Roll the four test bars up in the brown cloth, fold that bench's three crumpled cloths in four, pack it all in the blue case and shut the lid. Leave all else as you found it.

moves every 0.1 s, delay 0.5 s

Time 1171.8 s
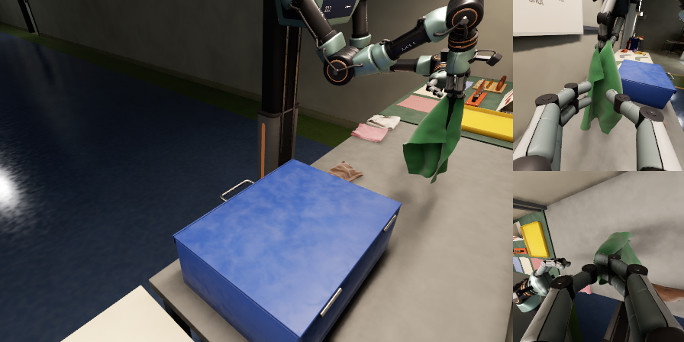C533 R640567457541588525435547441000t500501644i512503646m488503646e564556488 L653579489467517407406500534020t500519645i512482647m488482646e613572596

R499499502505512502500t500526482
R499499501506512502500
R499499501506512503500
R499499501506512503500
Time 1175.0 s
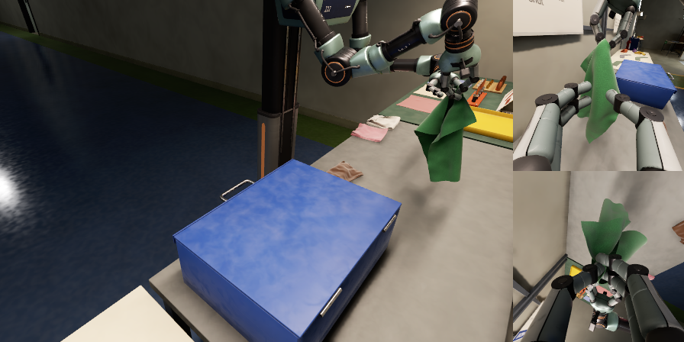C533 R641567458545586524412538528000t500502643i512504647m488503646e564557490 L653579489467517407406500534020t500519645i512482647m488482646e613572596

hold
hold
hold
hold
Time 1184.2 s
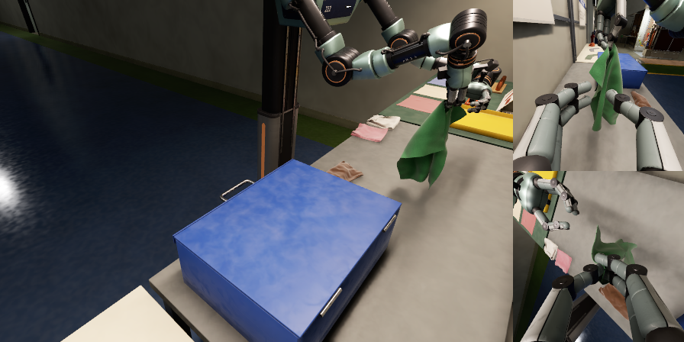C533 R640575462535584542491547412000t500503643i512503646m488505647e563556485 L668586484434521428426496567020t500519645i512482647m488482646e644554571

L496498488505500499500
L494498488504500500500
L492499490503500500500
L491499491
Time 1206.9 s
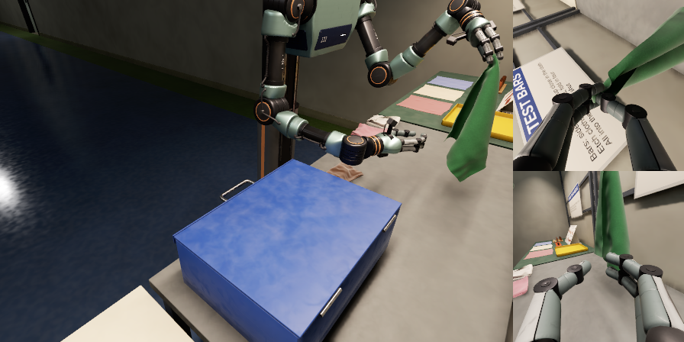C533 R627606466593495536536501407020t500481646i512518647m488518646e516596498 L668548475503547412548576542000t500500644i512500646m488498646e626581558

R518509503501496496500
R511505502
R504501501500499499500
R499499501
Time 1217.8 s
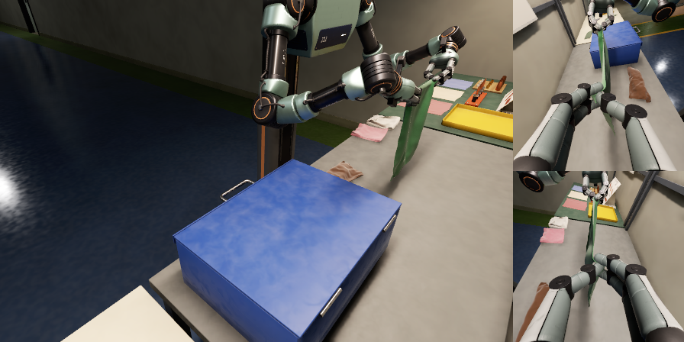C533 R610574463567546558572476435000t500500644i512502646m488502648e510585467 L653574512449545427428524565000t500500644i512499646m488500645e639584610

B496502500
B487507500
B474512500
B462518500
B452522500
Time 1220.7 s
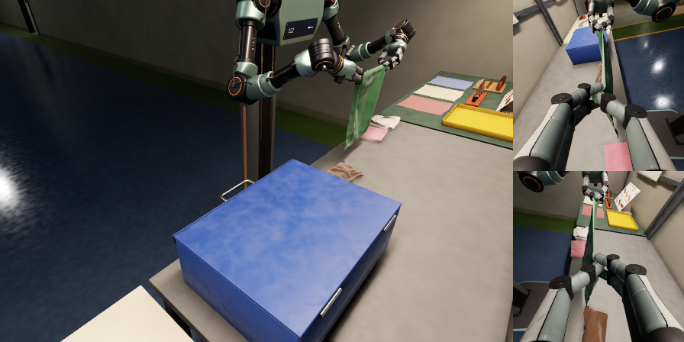C533 R587574517567546558572476435000t500500644i512502646m488502648e487585521 L630574566449545427428524565000t500500644i512499646m488500646e615584664

R480503516501500502500 L481503518502500500500
R481503517501500502500 L482503517502500500500
R482505516501500502500 L483504517502500501500
R482505515501500502500 L483505517502500501500
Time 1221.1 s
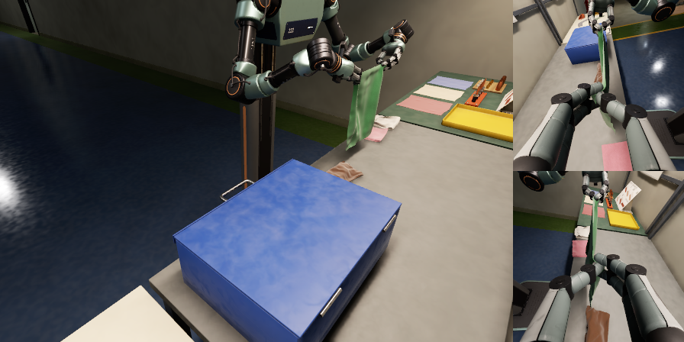C533 R584575520567546558572477435000t500500644i512502646m488502648e483584521 L627575569449546427427523565000t500500644i512499646m488500646e614584668

R482504515501500502500 L483505517502500501500
R482505515 L484505516502501501500
R483507514501500502500 L485507515
R486511511 L487510512502500500500
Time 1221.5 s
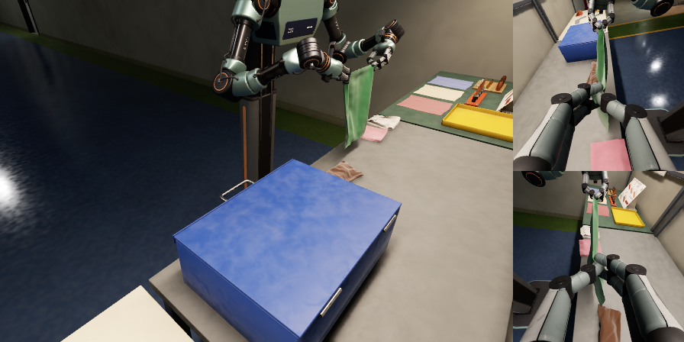C533 R576577527566548558573480434000t500500644i512502646m488503648e471582522 L620577575449548428427520565000t500500644i512499646m488500646e612581680

R489514509500500502500 L490514510
R491515507500500502500 L492515509502500500500
R491515507500500502500 L493516509502500500500
R491516507500500502500 L493516508502500500500
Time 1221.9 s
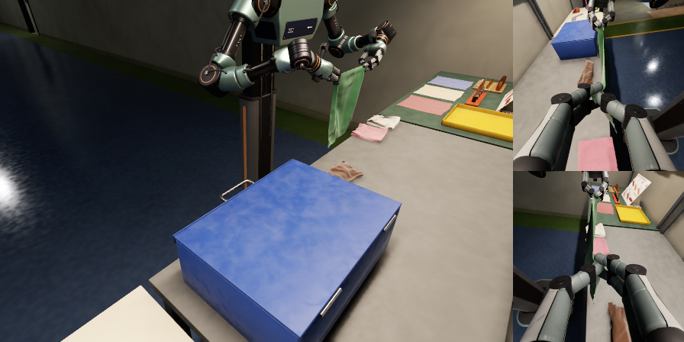C533 R569580533564549558573482434000t500500644i512502646m488503648e460576521 L613579581448549430427518566000t500500644i512498646m488500646e611575691

R491516507500500502500 L492515508502500500500
R494509504 L495509505
L498503503501500499500
L500501501
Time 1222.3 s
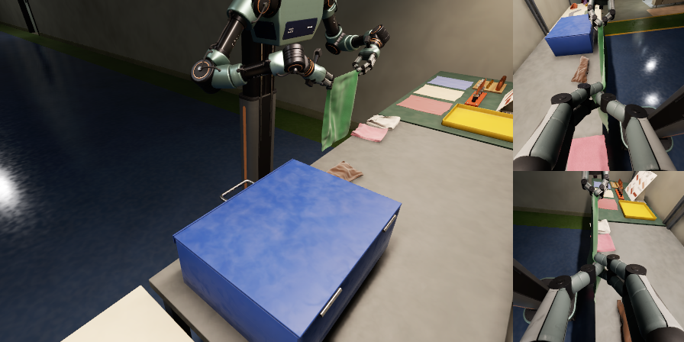C533 R565586536563551558574485434000t500500644i512502647m488503648e454574524 L609586585449551431426515566000t500500644i512498646m488500645e608573696

hold
hold
R499500500
hold
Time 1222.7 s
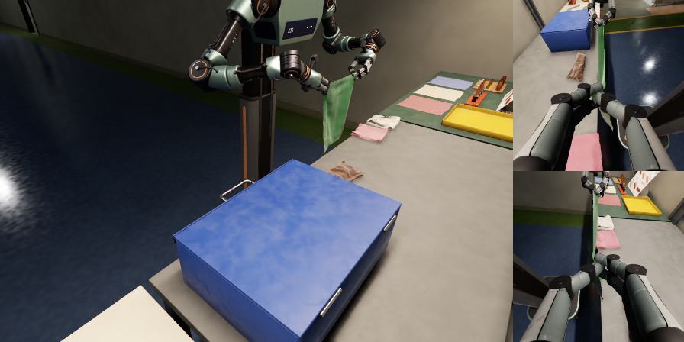C533 R563590538562552558574486434000t500500644i512502647m488503648e452575527 L607590587449552432426514566000t500500644i512498646m488500645e605574698

hold
hold
hold
hold
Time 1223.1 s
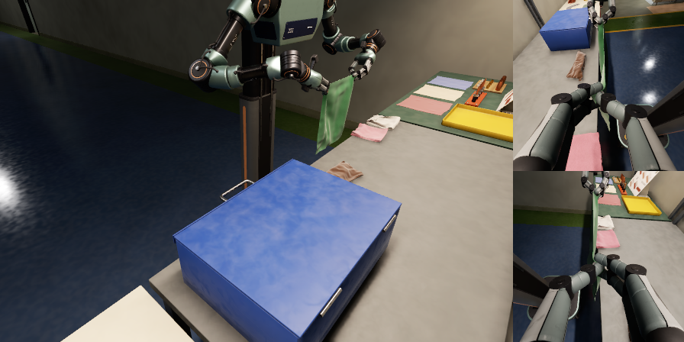C533 R563590538562552558574486434000t500500644i512502647m488503648e452575527 L607590587449552432426514566000t500500644i512498646m488500645e605574698

hold
hold
hold
hold
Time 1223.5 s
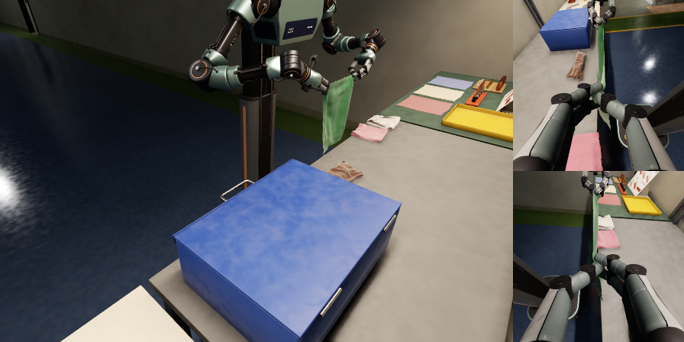C533 R563590538562553558574486434000t500500644i512502647m488503648e453575527 L607590587449552432426514566000t500500644i512498646m488500645e605574698

hold
hold
hold
hold
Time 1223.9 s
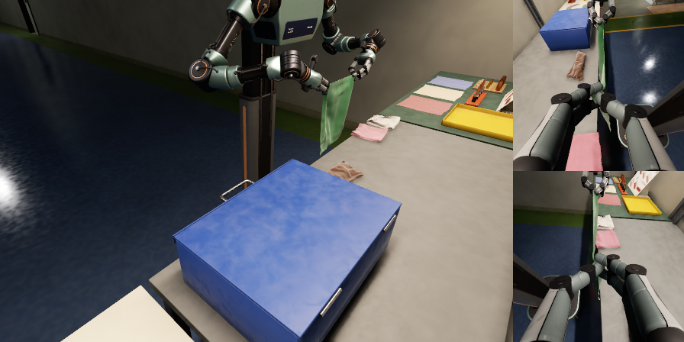C533 R563590538562553558574486434000t500500644i512502647m488503648e453575527 L607590587449552432426514566000t500500644i512498646m488500645e605574698

hold
hold
hold
hold
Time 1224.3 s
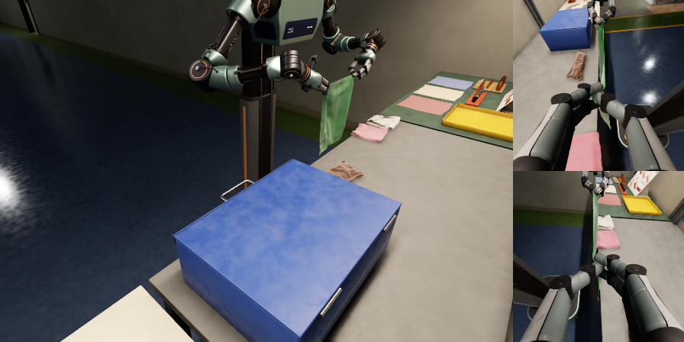C533 R563590538562553558574486434000t500500644i512502647m488503648e453575527 L607590587449552432426514566000t500500644i512498646m488500645e605574698

hold
hold
hold
hold
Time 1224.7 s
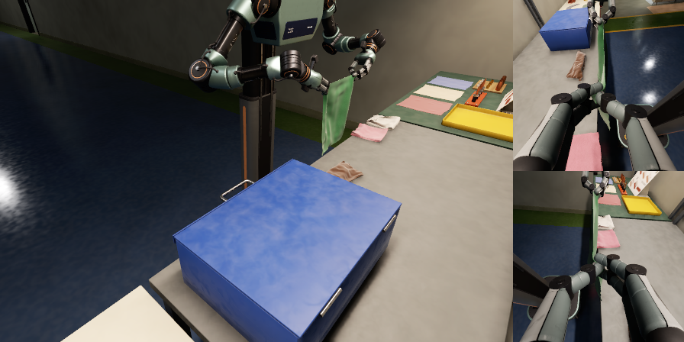C533 R563590538562553558574486434000t500500644i512502647m488503648e453575527 L607590587449552432426514566000t500500644i512498646m488500645e605574698

R496503502 L497503503
R493508504499500501500 L494507505501500499500
R492512505 L493512506
R493515504499501501500 L493515506501500498500
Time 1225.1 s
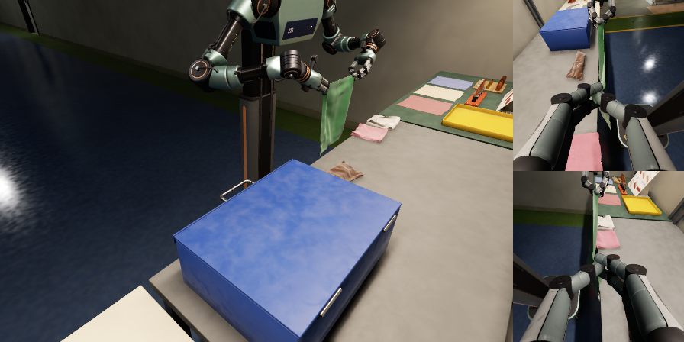C533 R563590538562553558574486434000t500500644i512502647m488503648e453575527 L607590587449552432426514566000t500500644i512498646m488500645e605574698

R496521502498501501500 L496522503502500498500
R498528500497501502500 L499527501502500497500
R500532499498500503500 L501532500503500497500
R501533499498500503500 L502533500503499497500
R502533499497500502500 L502533498503499497500
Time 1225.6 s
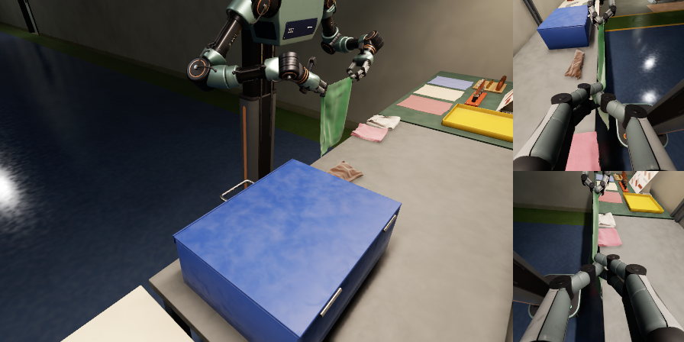C533 R561594540561554558574486434000t500500644i512502647m488503648e450574530 L605594588449553432426513566000t500500644i512498647m488500645e601575699

R503531497497501502500 L503531497503500497500
R508527492497501502500 L508527493503500497500
R513523487496501502500 L514523488502499497500
R518519484496500502500 L518519484502499497500
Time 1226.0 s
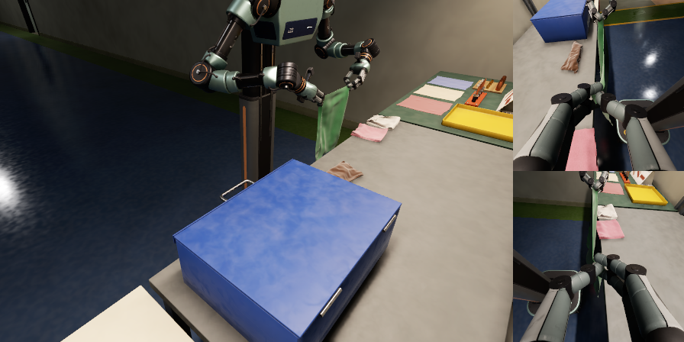C533 R561606540560557556574486434000t500500644i512502647m488503648e454582541 L604606588451557434426514566000t500500644i512498647m488500645e590583693

R521517482497500502500 L521517482502500497500
R521517481497501502500 L522516481502500497500
R520517481497501501500 L521516481502499496500
R521516481496501501500 L520516481
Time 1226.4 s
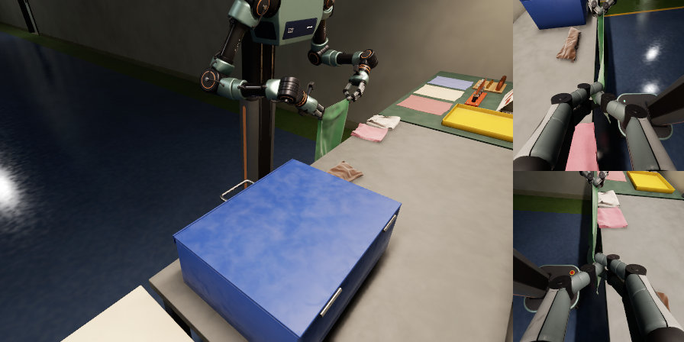C533 R563619537559561553573485434000t500500644i512502647m488503648e463589549 L607619586454561436426514566000t500500644i512498647m488500645e584589684

R521515481 L521515481501499497500
R522514481497500501500 L522514481501499497500
R523513480497500501500 L523513480501500497500
R523511479 L524512479501500498500
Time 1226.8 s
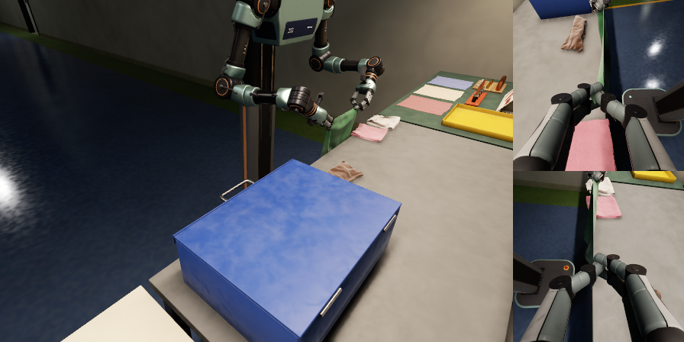C533 R572627529558565550573485434000t500500644i512502647m488503648e477593549 L616627578456564437427515566000t500500644i512498647m488500645e586594670

R523511480498501501500 L524511480502499498500
R523510480 L523510480
R522510480499501501500 L523510481
R521508481499501501500 L521508482501500498500
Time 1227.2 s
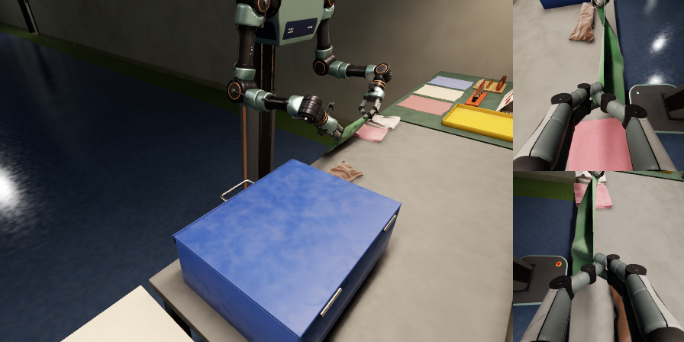C533 R582634521558567547574483435000t500500644i512502647m488503648e490595545 L625633570460567438427517566000t500500644i512498647m488500645e591595658

R520507483498500501500 L520507483
R518506484498500500500 L519506484
R516505486 L517505486500499499500
R516505486 L516505487499499498500
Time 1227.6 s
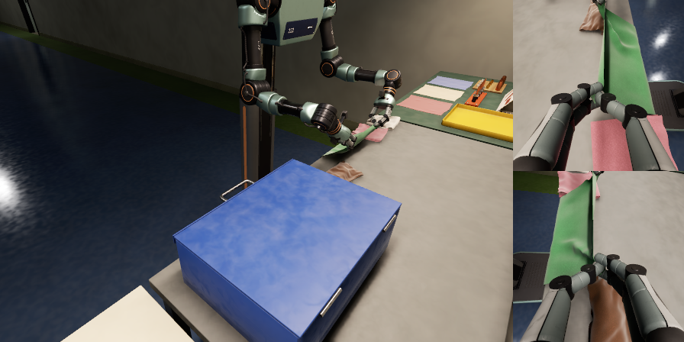C533 R592639512557568546573482434000t500500644i512502647m488503648e502593539 L635639561461568439427517566000t500500644i512498647m488500645e598593646

R515504486499500499500 L515505487
R516504486498500499500 L516504486
R515504487 L516504486500500499500
R516504486499501499500 L516504487499500499500
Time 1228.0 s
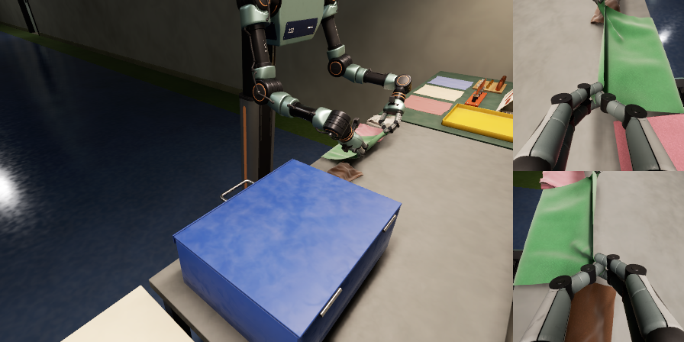C533 R600642505557569545573482435000t500500644i512502647m488503648e512590534 L644642553461569439427518566000t500500644i512498647m488500645e605589637

R514504487 L515504488499500498500
R509502492 L509502493
R502500498499500500500
hold
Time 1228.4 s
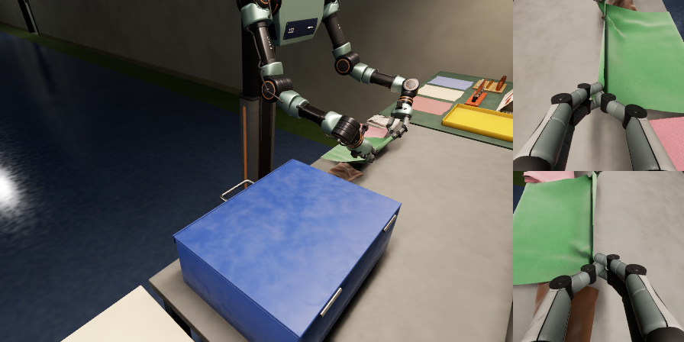C533 R608645499557569544573481435000t500500644i512502647m488503648e520585528 L651645547463569438427519566000t500500644i512498647m488500645e612584630

R498498501
hold
hold
hold
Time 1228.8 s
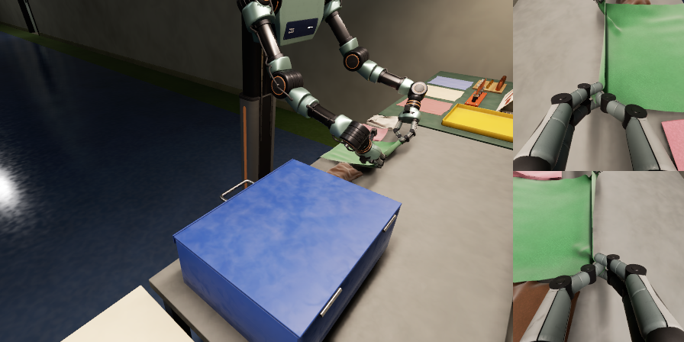C533 R613646494558569543573480434000t500500644i512502647m488503648e526580524 L656647543464569438427521566000t500500644i512499646m488500645e617580625

hold
hold
hold
hold
